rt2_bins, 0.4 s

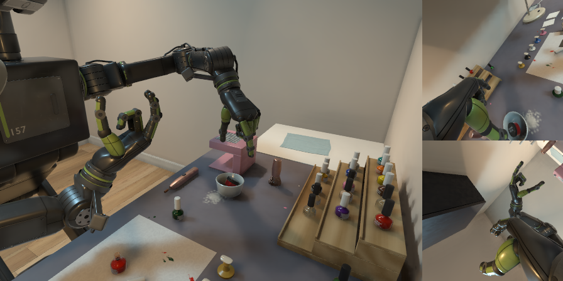R 446 0 307, 1 0 100, 42 91 0, 70, tips 15 4 124, 24 89 125, 6 90 125, -10 40 66, -22 39 60. L 554 233 164, 2 0 -100, -90 44 -2, 67, tips 15 9 122, 14 -104 122, 6 -43 72, -10 -41 63, -22 -40 57. Camera 803 -304 417, -48 79 -38, 85 52 2

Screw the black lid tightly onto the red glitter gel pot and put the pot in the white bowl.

0 128 128 128 128 128 128 69 128 128 128 128 128 128 128 128 128 128 128 128 128 128 128 120 125 141 128 128 128 127 128 121 129 128 136 130 128 128 128 128 128 129 128 128 130
